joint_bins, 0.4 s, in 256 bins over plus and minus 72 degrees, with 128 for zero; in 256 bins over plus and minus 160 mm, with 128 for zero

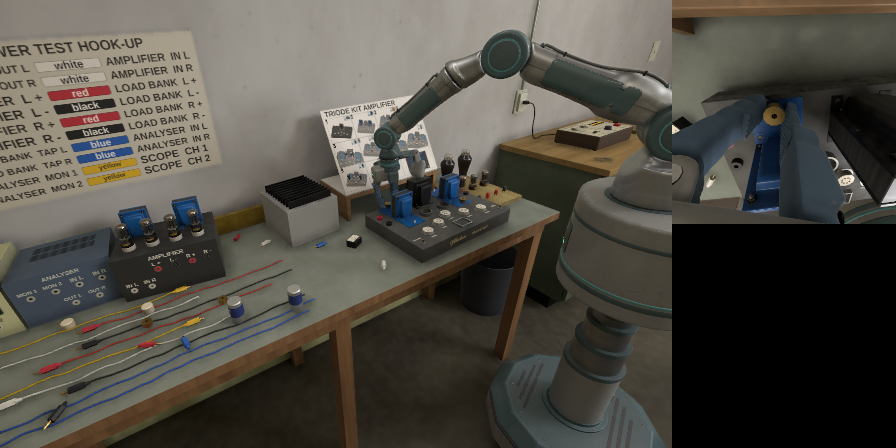R joints -14 61 71 -4 51 -126, 684 153 56, -4 -6 -100, -61 -79 7, 24. Torso joints 253. Base. Camera 82 1067 589, 61 -63 -49, -74 -67 -7

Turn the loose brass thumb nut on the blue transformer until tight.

129 129 127 135 130 204 34 128 128 128 128
